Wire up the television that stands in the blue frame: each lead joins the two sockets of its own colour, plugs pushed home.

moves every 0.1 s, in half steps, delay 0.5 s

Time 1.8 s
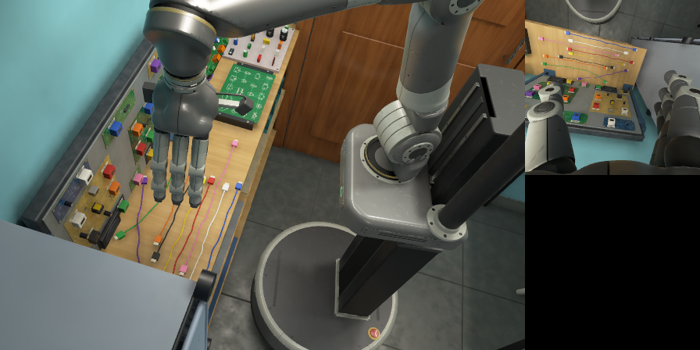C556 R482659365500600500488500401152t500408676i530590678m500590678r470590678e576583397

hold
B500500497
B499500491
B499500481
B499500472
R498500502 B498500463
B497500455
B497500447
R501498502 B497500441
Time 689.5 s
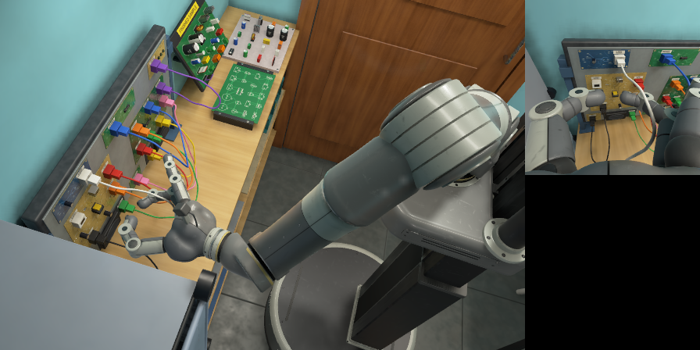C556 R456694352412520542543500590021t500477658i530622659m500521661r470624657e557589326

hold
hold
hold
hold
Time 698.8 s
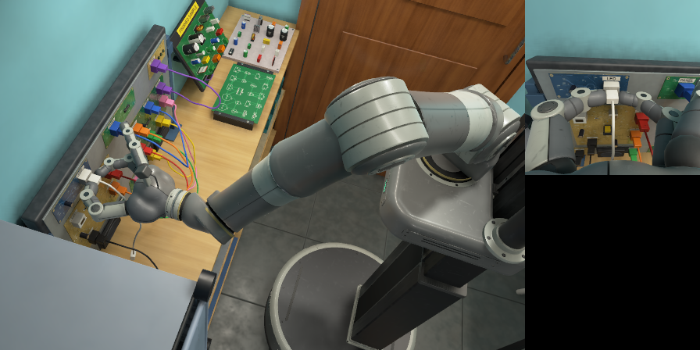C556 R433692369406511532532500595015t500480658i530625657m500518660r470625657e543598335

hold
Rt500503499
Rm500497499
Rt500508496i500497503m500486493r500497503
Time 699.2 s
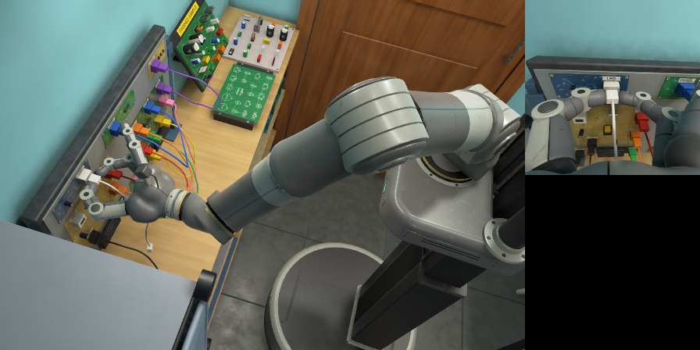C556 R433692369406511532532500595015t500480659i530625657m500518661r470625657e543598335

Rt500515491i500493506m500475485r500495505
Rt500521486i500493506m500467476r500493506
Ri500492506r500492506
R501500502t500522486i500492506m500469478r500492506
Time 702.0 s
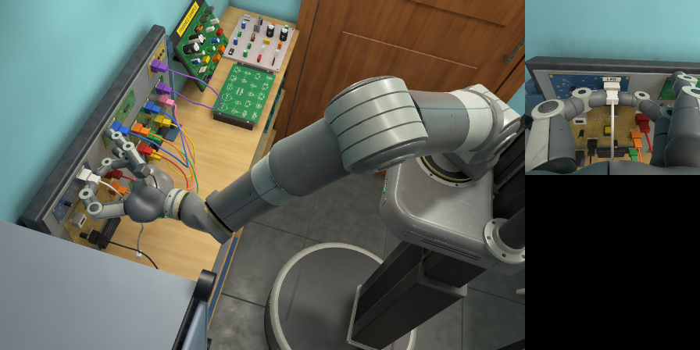C556 R433692369406511532532500595011t500481657i530599675m500516659r470598675e543598335

hold
hold
hold
hold
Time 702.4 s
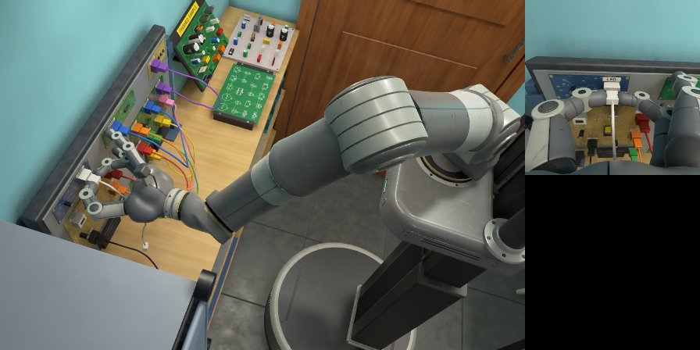C556 R433692369406511532532500595011t500481657i530599675m500516659r470598675e543598335

hold
hold
hold
hold
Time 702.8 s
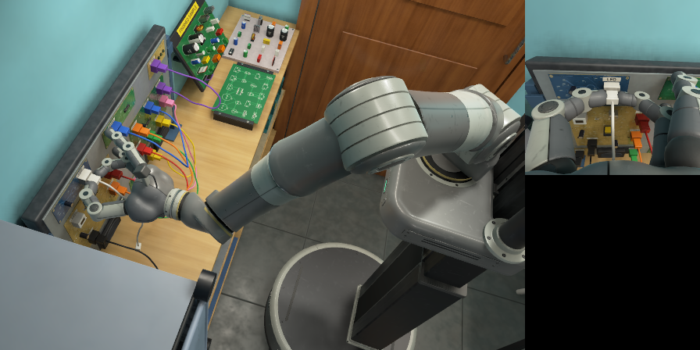C556 R433692369406511532532500595011t500481657i530599675m500516659r470598675e543598335

hold
hold
hold
hold
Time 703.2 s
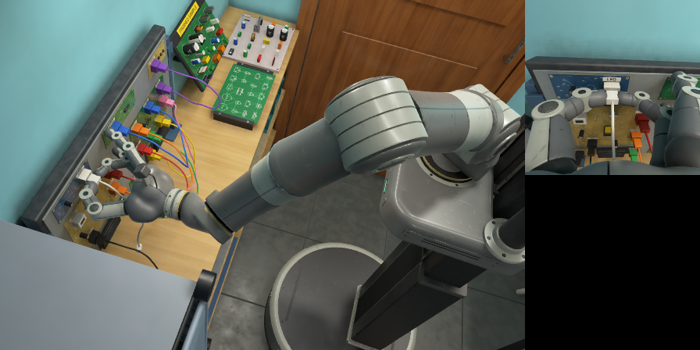C556 R433692369406511532532500595011t500481657i530599675m500516659r470598675e543598335

hold
R500500500
hold
hold
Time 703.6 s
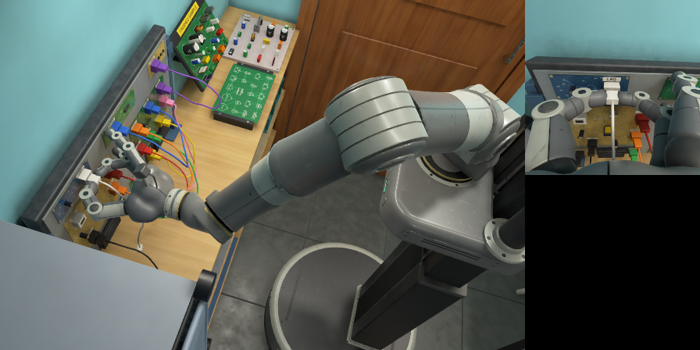C556 R433692369406511532532500595011t500481657i530599675m500516659r470598675e543598335

hold
R499500503t500517490i500499500m500473483
Rt500507497m500488495
Rt500499500i500501500m500500501
Rt500498500i500501500m500501500
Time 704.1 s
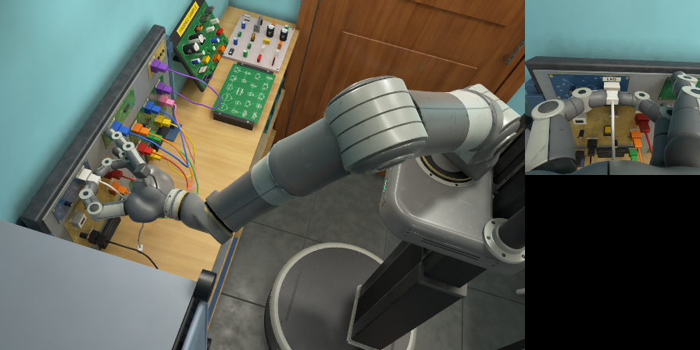C556 R433692369406511532532500595011t500481658i530599675m500516659r470598675e543598335

Rt500497500m500503500
Rt500496499m500503499
Rt500493501i500511493m500508500r500512493
R500500500t500493500i500514491r500515491
Rt500493500i500515490m500505500r500515490
Rt500499500i500515489m500501500r500513491
Ri500512491r500512491
R509494497496500500500i500509493r500510492
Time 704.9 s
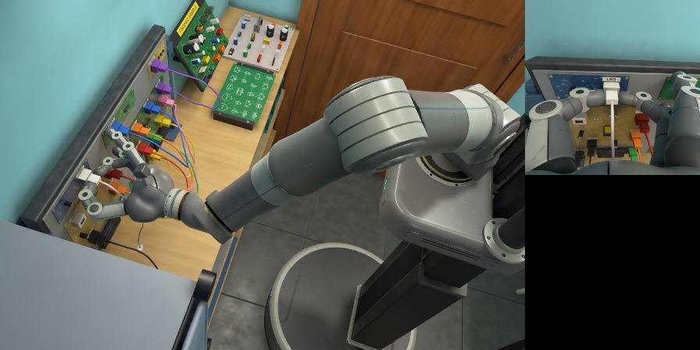C556 R433692369406511532532500595017t500478658i530599675m500518660r470598675e543598335

R520490491493502498500
R533486486492502495500t500501500i500502498
R546486479491502493500
R554488472492502490500r500501499
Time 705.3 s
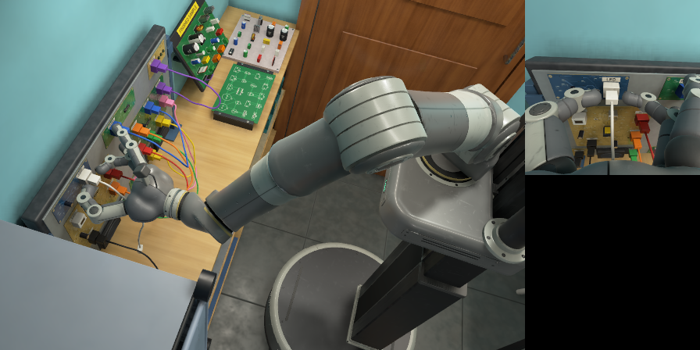C556 R433692369406511532532500595030t500471657i530615665m500525660r470614665e543598335

R559494463494500485500i500502498
R566496454498498484500i500503497
R571496450500498483500
R571498455500498483500
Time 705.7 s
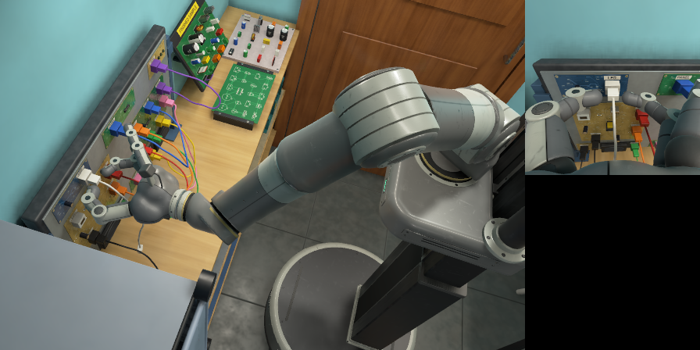C556 R437691367406514532533503594028t500473658i530624657m500524660r470624658e546593335

R565500463501498485500
R559510474502498489500
R553524483504498492500
R548544487504496494500
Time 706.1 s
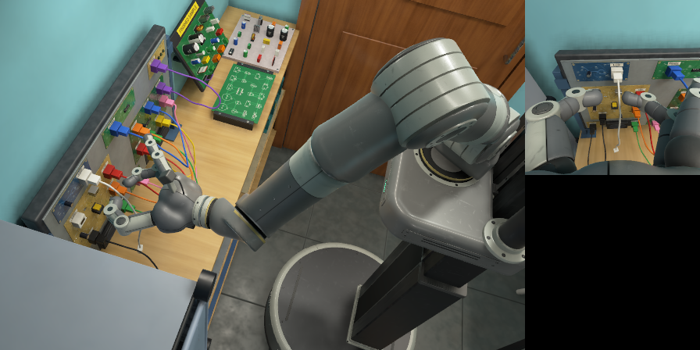C556 R450689359408525531533504594028t500473658i530622659m500524660r470624658e556582335

R545560490505494496500
R534568494505496496500
R525572497505496496500
R513574500506496498500
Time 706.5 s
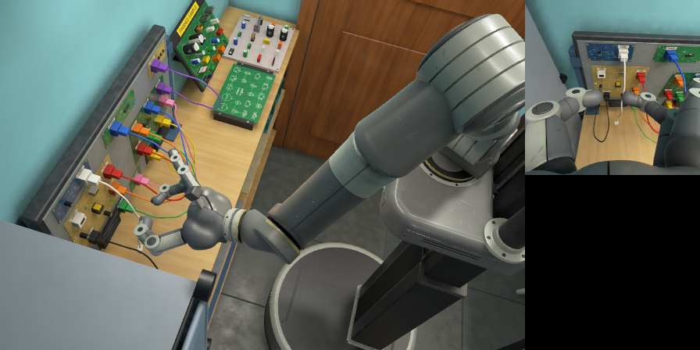C556 R465690351411535529531500595028t500473658i530622659m500524660r470623658e565575335

R504578505508496499500
R503586508509498501500
R503592509508498504500
R504594511508496504500
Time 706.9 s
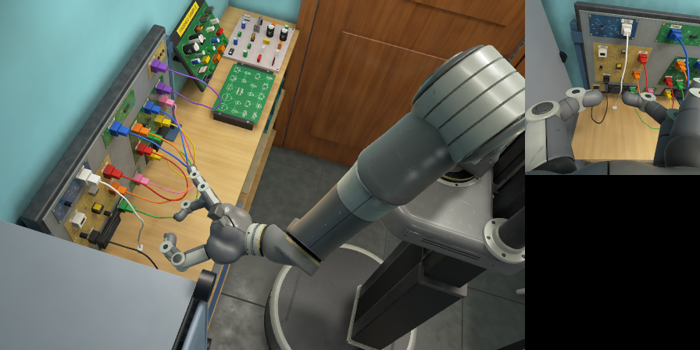C556 R475702348411537528528495596028t500473658i530622659m500524660r470623658e563582328

R504594511508496505500
R504592511508496505500
R503588509508496504500
R498584511506498504500
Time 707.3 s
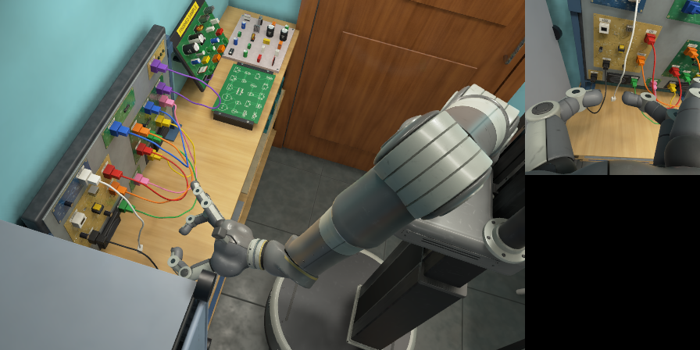C556 R477718349411536528526490596028t500473658i530622659m500524660r470623658e556599319

R491582512505496507500
R486580514505496509500
R483576513505496507500
R485558512504496505500
